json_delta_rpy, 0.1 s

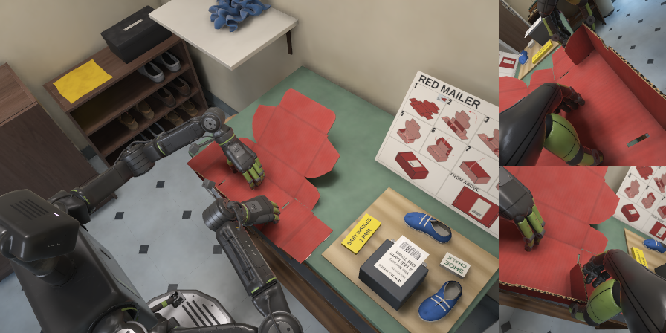R 477 -112 60, 2 16 -99, 98 -19 -1, 41, tips 14 20 124, 21 77 125, 4 75 125, -12 74 121, -28 77 109. L 555 51 16, 0 -1 -100, -2 100 -1, 78, tips 17 1 124, 21 -92 125, 4 -92 125, -12 -94 122, -28 -95 107. Base. Camera 222 -609 1025, 30 54 -79, 74 -65 -17

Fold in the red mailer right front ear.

{"right": {"position": {"x": -0.6, "y": 3.7, "z": -0.3}, "rotation": {"roll": -1.5, "pitch": 0.6, "yaw": 2.5}, "grip": 0.02, "thumb": {"thumb_x": 1.0, "thumb_y": 9.4, "thumb_z": -4.1}, "index": {"index_x": -0.1, "index_y": -5.6, "index_z": -1.5}, "middle": {"middle_x": 0.0, "middle_y": -2.9, "middle_z": -0.6}}, "left": {"grip": 0.79}}
